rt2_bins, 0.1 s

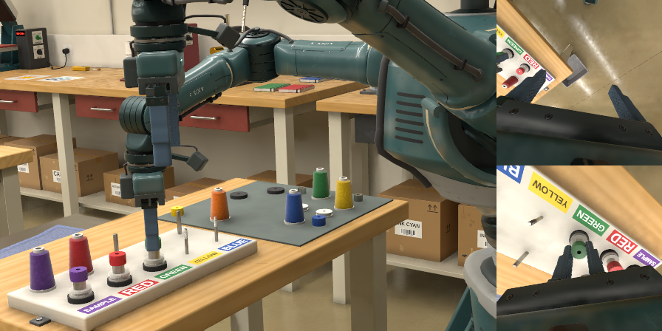R 514 -152 68, 1 0 -100, -14 99 0, 23. L 448 130 280, 0 0 -100, 0 100 0, 110. Base. Camera 339 1143 479, 1 -98 -22, -100 0 -5

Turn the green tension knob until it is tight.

0 127 128 128 128 129 84 255 128 128 128 128 128 128 0 128 128 128
